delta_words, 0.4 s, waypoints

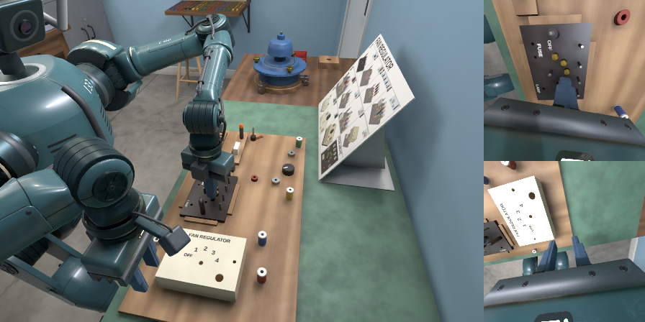R -158 405 219, 1 100 0, -20 0 -98, 30. L -87 502 474, -1 100 -2, 90 0 -44, 0. Base. Camera 548, -2 65 76, 100 3 0

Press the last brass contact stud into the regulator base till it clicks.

R down 1 tipaway 0 L up 3 tipaway 0 open 1 B500500500
